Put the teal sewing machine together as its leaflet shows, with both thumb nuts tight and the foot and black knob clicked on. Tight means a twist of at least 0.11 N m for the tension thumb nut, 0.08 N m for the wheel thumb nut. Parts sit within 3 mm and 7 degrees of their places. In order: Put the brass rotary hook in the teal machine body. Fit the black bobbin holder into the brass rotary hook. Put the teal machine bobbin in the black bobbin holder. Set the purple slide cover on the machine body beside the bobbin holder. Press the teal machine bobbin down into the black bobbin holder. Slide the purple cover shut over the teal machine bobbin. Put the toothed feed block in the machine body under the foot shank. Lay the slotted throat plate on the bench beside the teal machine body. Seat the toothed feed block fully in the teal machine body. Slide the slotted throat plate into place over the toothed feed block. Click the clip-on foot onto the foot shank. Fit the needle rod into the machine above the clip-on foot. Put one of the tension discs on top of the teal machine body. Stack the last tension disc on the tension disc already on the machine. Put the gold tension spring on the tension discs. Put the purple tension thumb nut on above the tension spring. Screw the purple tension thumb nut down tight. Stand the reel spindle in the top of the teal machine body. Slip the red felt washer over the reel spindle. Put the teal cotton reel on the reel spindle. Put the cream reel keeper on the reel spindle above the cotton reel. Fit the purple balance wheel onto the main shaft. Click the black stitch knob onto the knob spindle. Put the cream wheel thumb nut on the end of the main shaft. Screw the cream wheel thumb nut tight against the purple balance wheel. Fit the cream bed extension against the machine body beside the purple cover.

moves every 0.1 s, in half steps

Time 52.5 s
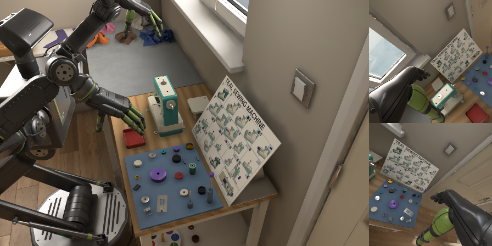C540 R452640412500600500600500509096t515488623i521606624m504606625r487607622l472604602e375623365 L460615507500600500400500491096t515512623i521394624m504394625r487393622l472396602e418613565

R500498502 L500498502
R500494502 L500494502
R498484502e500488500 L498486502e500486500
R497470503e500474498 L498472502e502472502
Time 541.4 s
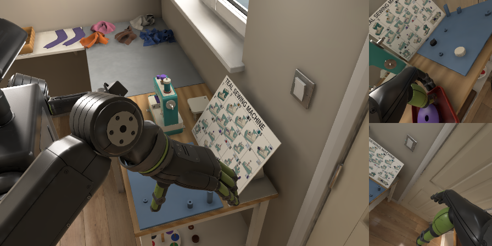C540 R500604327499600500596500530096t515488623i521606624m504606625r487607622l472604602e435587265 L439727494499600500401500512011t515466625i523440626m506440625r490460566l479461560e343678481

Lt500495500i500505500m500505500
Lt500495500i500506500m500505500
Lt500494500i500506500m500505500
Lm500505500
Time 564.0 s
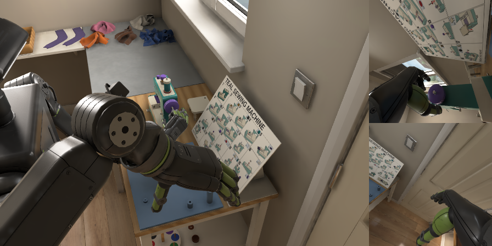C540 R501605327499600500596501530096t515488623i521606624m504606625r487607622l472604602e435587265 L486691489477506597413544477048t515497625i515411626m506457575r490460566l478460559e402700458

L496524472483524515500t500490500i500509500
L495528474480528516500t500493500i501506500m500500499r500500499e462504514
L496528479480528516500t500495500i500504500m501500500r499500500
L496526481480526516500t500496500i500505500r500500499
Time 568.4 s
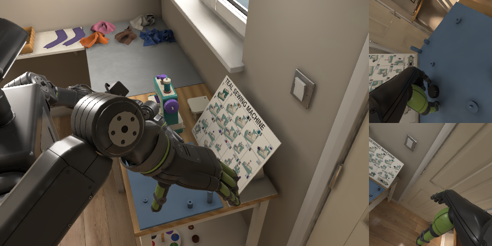C540 R501605327499600500596501530096t515488623i521606624m504606625r487607622l472604602e435587265 L487725465528594518446500584033t515487624i515420625m506457574r490460566l479460559e391676497

hold
Li500505500
Lt500496500i500505500
Lt500496500i500505500
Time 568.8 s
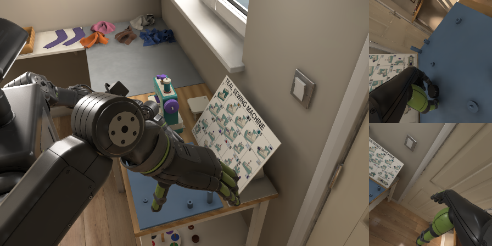C540 R501605327499600500596501530096t515488623i521606624m504606625r487607622l472604602e435587265 L487725465528594518446500584025t515481624i515425625m506457574r490460566l479460559e391676497

Lt500496500i500505500
Lt500496500i500505500
Lt500496500i500505500
Lt500499500i500501500
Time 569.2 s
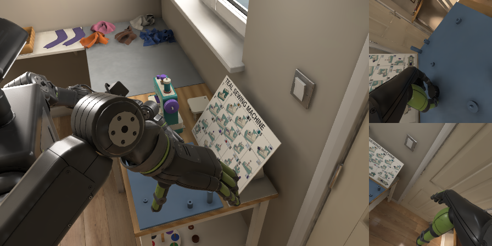C540 R501605327499600500596501530096t515488623i521606624m504606625r487607622l472604602e435587265 L487725465528594518446500584019t515477625i515430626m506457574r490460566l479460559e391676497

Lt500492498i501508498m500500499r500500499
Lt501484496i502516496m500500497r500500497l500500497
Lt502478494i503521494
Lm500500497r500500497
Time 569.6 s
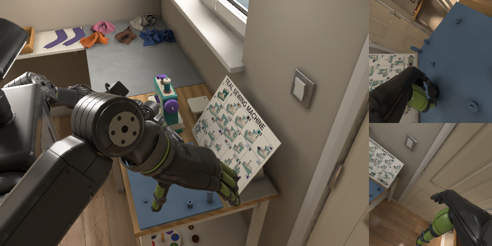C540 R501605327499600500596501530096t515488623i521606624m504606625r487607622l472604602e435587265 L487725465528594518446500584017t515476624i516432625m506456572r490460564l479460557e391676497

Lt502478494i502521493m500500497r500500497l501500498
Lm500500497l501499498
L498496500m500500497r500500497l501499498
L498480502m500500497r500500497l500500498
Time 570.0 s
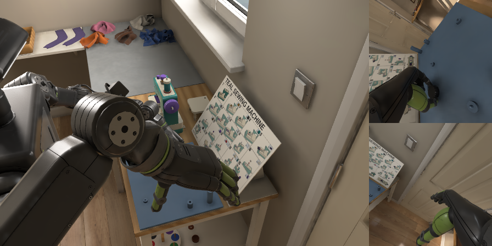C540 R501605327499600500596501530096t515488623i521606624m504606625r487607622l472604602e435587265 L487725464528594518446500584016t515476624i515432625m506456569r490460561l479460555e391676497

L495460503504504499500
L491456504513512499500m500500497r500499497l500500498
L486464507521520498500
L483474511525524499500
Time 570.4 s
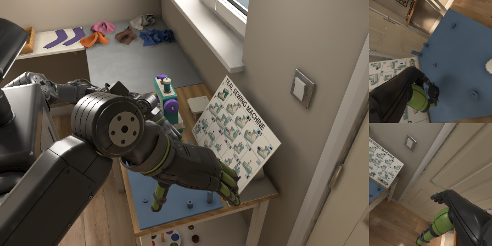C540 R501605327499600500596501530096t515488623i521606624m504606625r487607622l472604602e435587265 L485717466532591526455490589016t515476624i515432625m506456565r490459557l479460552e391672500

L481478510527524498500m500499498r499499499l500499499
L479482514527526498500
L478484516527526498500
L476488515527526498500m500499499r500498499l500499499
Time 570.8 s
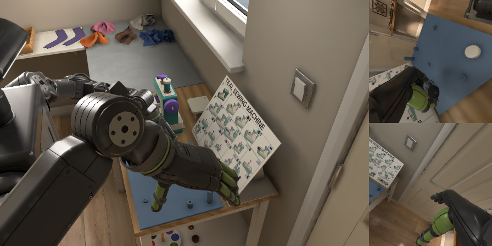C540 R501605327499600500596501530096t515488623i521606624m504606625r487607622l472604602e435587265 L481713470540584537473472592017t515476624i515432625m506455563r490458557l478459552e390667503

L476488515527526498500
L476490517527524500500
L476490517527524498500
L473492519527526498500
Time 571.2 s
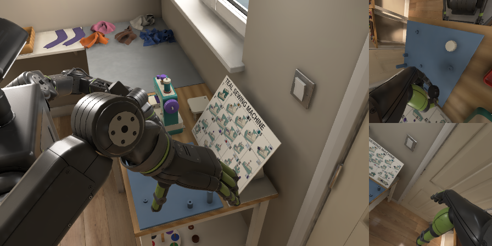C540 R501605327499600500596501530096t515488623i521606624m504606625r487607622l472604602e435587265 L477711474549574545490454588017t515476624i515432625m506455563r490457556l478458551e387663506

L473494519527526500500
L473494519527524498500
L473494519527524498500
L473496521527526498500
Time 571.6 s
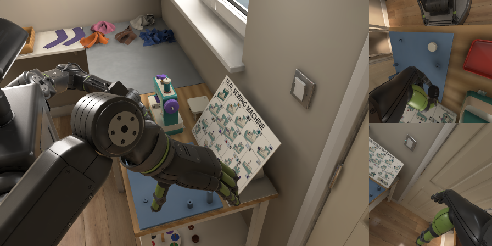C540 R501605327499600500596501530096t515488623i521606624m504606625r487607622l472604602e435587265 L471709478559564549504436577017t515476624i515432625m506455563r490457556l478458551e383658509

L475496521527526498500
L475496521527524498500
L475496521527524498500
L473496521527526498500
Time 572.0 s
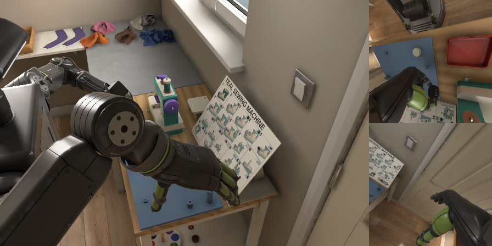C540 R501604327499600500596501530096t515488623i521606624m504606625r487607622l472604602e435587265 L467709482569553549515423562017t515476624i515432625m506455563r490457556l478458551e378652510

L475496523527526498500
L477496524527524498500
L477496524527524498500
L477496524527526498500
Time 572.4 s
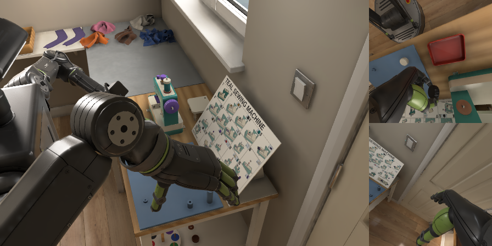C540 R500604327499600500596501530096t515488623i521606624m504606625r487607622l472604602e435587265 L462707488580541544524411539017t515476624i515432625m506455563r490457556l478458551e372646512

L477498524527526500500
L478496524527526498500
L480496524527524498500
L482496525527524498500
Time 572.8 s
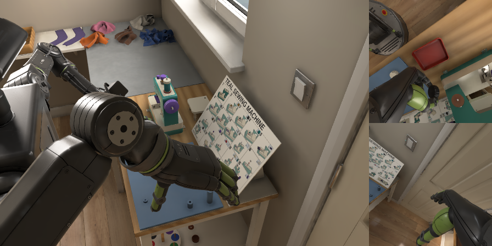C540 R500604327499600500596501530096t515488623i521606624m504606625r487607622l472604602e435587265 L458707493588531535528405514017t515476624i515432625m506455563r490457556l478458551e367639512

L484498525527526498500
L484498525527526498500
L486496526527524498500
L490496527527524498500
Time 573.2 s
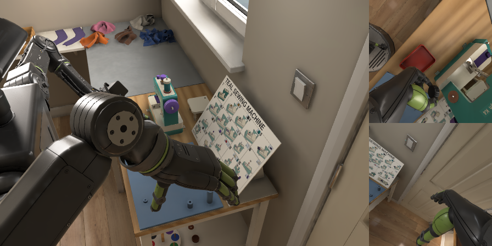C540 R500604327499600500596501530096t515488623i521606624m504606625r487607622l472604602e435587265 L455706498594523523526404489017t515476624i515432625m506455563r490457556l478458551e363632512

L495496525527526498500
L500496527527526498500
L505498526527524498500
L514496528527524498500
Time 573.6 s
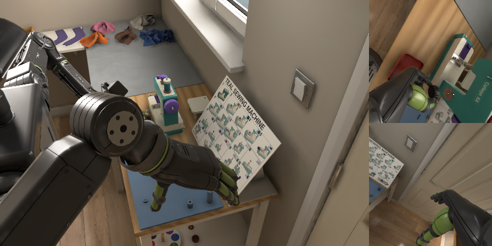C540 R500604327499600500596500530096t515488623i521606624m504606625r487607622l472604602e435587265 L455705503598518509520408465017t515476624i515432625m506455563r490457556l478458551e362628512

L525496528525524497500
L534496524519516498500
L539498519511508498500
L527498510504504499500
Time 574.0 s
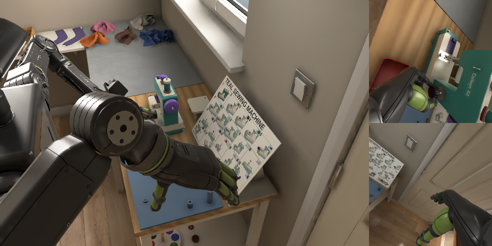C540 R500604327499600500596500530096t515488623i521606624m504606625r487607622l472604602e435587265 L462705507599516500514413453017t515476624i515432625m506455563r490457556l478458551e363631512

L509498504
hold
hold
hold
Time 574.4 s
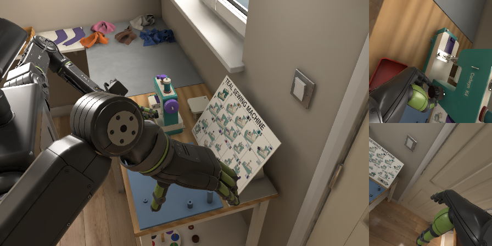C540 R500604327499600500596500530096t515488623i521606624m504606625r487607622l472604602e435587265 L463705508599516500514413452017t515476624i515432625m506455563r490457556l478458551e363632512

hold
hold
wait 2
L500498498
hold
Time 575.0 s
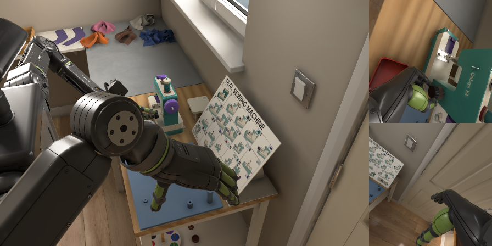C540 R500604327499600500596501530096t515488623i521606624m504606625r487607622l472604602e435587265 L463705508599516500514413453017t515476624i515432625m506455563r490457556l478458551e363632512

hold
hold
L502500498
L504498499
L506498499500498502500
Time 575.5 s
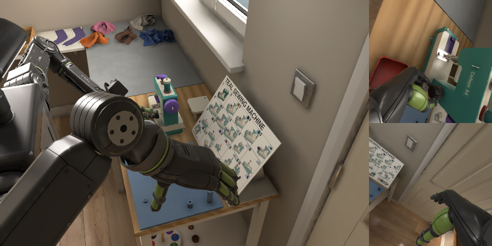C540 R500604327499600500596501530096t515488623i521606624m504606625r487607622l472604602e435587265 L464705507599516500514413453017t515476624i515432625m506455563r490457556l478458551e363633512

L508498500
L509498498t501478493i504520494
L506496499
L504498501
